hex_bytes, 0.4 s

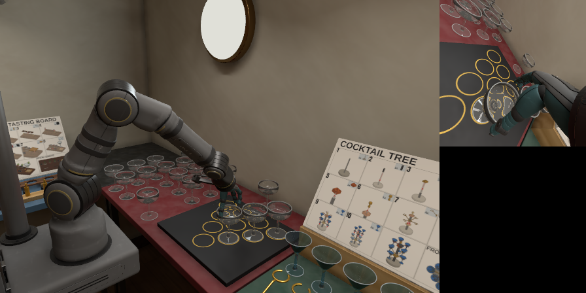R 39 495 871, 0 100 -1, 51 1 86, 81, tips 13 -14 101, 18 94 102, 3 93 103. Base. Camera 1447, 0 31 95, 100 -2 0

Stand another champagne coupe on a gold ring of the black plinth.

B8A8587417F18047630008007EB7F78008147EC7FF8167F4800800800
